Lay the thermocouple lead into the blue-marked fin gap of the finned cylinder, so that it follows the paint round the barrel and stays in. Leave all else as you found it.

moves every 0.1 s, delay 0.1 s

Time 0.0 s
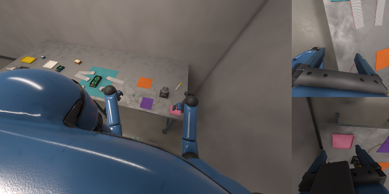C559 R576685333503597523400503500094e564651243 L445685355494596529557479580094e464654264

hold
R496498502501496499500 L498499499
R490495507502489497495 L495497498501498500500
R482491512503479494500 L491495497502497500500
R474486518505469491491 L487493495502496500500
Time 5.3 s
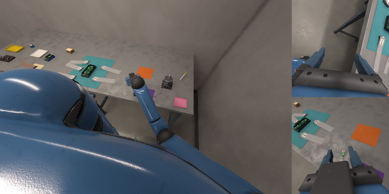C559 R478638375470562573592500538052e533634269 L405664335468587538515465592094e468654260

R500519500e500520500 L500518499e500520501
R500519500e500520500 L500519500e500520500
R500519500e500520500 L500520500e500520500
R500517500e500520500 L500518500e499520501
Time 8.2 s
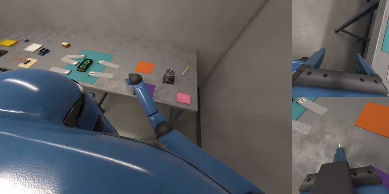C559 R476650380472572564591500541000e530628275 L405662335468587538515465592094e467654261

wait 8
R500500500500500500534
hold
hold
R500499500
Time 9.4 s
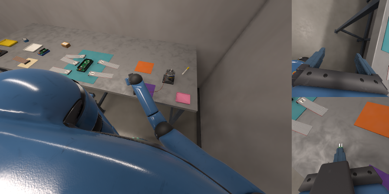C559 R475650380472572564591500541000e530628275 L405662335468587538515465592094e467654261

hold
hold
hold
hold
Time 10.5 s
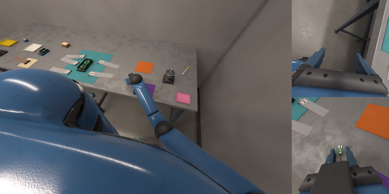C559 R474650382469570565590500543034e530627276 L405662335468587538515465592094e467654261

R497502505502499501500
hold
R499502501500500500466
hold
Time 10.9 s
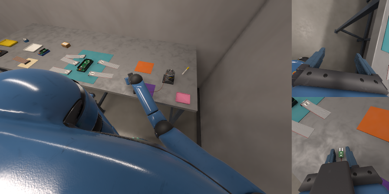C559 R473650384468568565590500544034e530627277 L404662335468587538515465592094e467654261

hold
hold
hold
hold
hold
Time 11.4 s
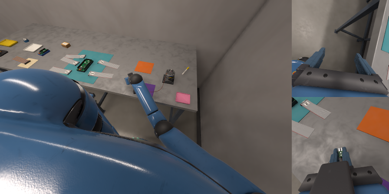C559 R473650384468568566590500544015e530626277 L404662335468587538515465592094e467654261

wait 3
R506492502499501499500
R513481501497502499500
R517470494494502498500
R520465485491503497500
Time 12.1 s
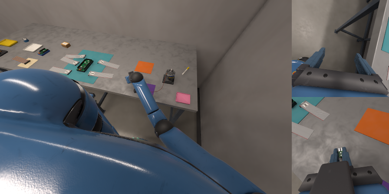C559 R477645383470571564590500543015e531625278 L405662335468587538515465592094e467654261

R520464475489505499500
R519468467490506501500
R521472463493506503500
R523476462496507505500 L500500500
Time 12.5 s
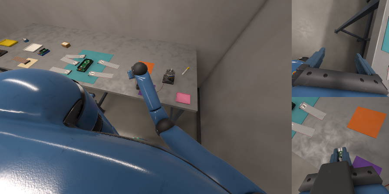C559 R486630372474579556593506536015e532627278 L405662335468587538515465592094e467654261

R526479462499508506500
R529482463502508507500
R532485465503509508500
R536486468503511509500
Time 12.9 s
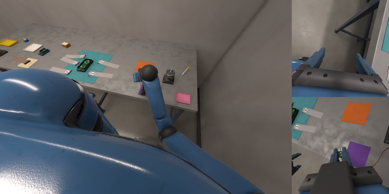C559 R498621355473576559596515524015e538636269 L405662335468587538515465592094e467654261

R541487474502512509500
R545489481501514509500
R547491490500516508500
R548493499500516507500
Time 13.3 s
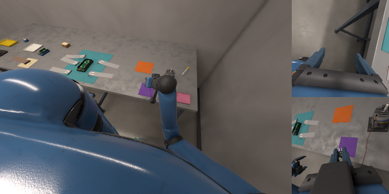C559 R516616345475570567596528506015e547641264 L404662335468587538515465592094e467654261

R549495504500517507500
R549496505500517507500
R549496505500517506500
R549497504499517506500
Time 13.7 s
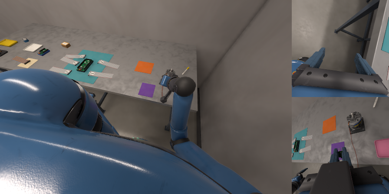C559 R538614347485568571590539482015e555642264 L405662335468587538515465592094e467654261

R550498502499517506500
R551498501500517506500
R551498499500517505500
R551498498500517505500
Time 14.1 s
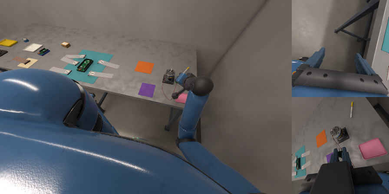C559 R560613348497568573579547460015e563642265 L405662335468587538515465592094e467654261

R552499497500517505500
R553500495501517505500
R552500493501517505500
R552501491501517505500
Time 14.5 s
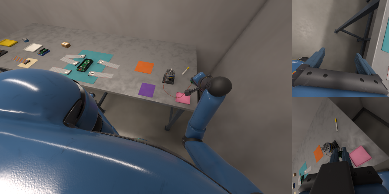C559 R584612346510568573562553442015e571642264 L405662335468587538515465592094e467654261

R551503488501517505500
R550505485501517505500
R549506482501517505500
R548506481501517505500
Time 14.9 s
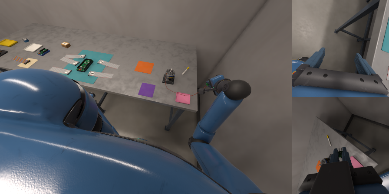C559 R607614341523568569540558429015e579642261 L405662335468587538515465592094e467654261

R548507487500515504500
R548507497498512503500
R544507513497508502500
R538505526497505502500
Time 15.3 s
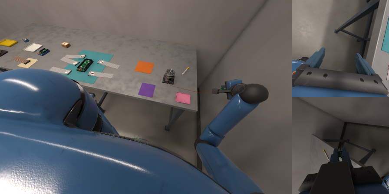C559 R628617337532571562521559422015e587640262 L405662335468587538515465592094e467654261

R530504529497503501500
R522503525498502500500
R511501514499501500500
hold
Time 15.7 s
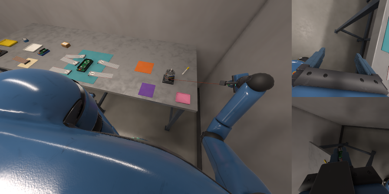C559 R640620348534574558516556419015e592634268 L404662335468587538515465592094e467654260

hold
hold
hold
hold
R502499500
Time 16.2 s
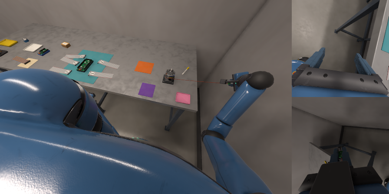C559 R640619349534574558516556419015e592634268 L405662335468587538515465592094e467654261

R505499499
R506499498
R506498498
R506498498
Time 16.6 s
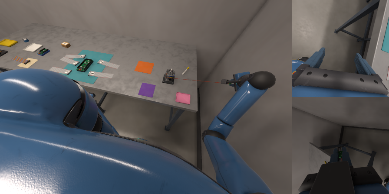C559 R642619348534574558516556419015e593633268 L405662335468587538515465592094e467654261

R506498498500500500500
R500500500
hold
hold
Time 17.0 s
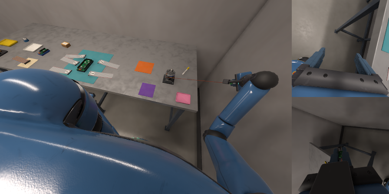C559 R642619349533574558516556419015e593633268 L405662335468587538515465592094e468654261

hold
hold
hold
R506499512501500499500
R510499527
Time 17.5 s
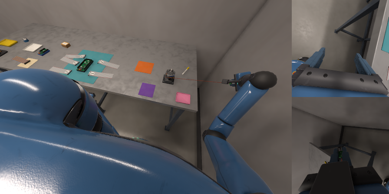C559 R643619349533574558516556419015e593632269 L405662335468587538515465592094e467654261

R510499534501499499500
R509499537502498498500
R507499538502497498500
R505500538502497498500
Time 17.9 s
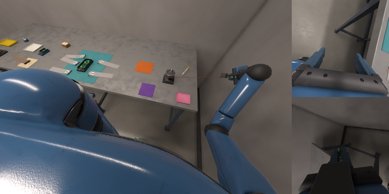C559 R646619365533573560519557420015e595625277 L405662335468587538515465592094e467654260

R504504537502497498500
R504510536502497498500
R503515535502497498500
R501517535
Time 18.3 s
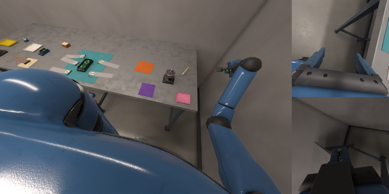C559 R647622381531571563524558423015e596619283 L405662335468587538515465592094e467654261

R499517534502498499500
R498517534502497498500
R495516534502496498500
R494513535502496498500
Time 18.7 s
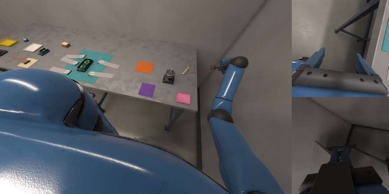C559 R646630397530569566529560425015e595611290 L405662335468587538515465592094e467654261

R492507535502497499500
R491502533501497499500
R494499520501498499500
hold
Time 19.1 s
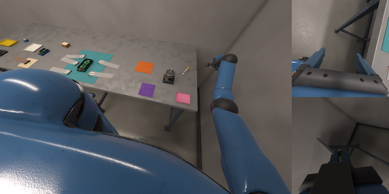C559 R642633411528567569533560427015e595597297 L405662335468587538515465592094e467654261

hold
hold
R495488504499497498500
R488476509498494496500
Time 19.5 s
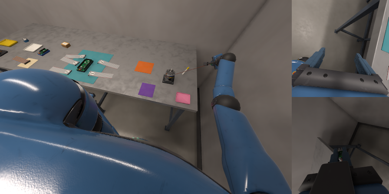C559 R641632411527567569534560428015e594597298 L405662335468587538515465592094e467654261

R481465512498492494500
R476462512498490493500
R472460513498488492500
R469461513498487491500
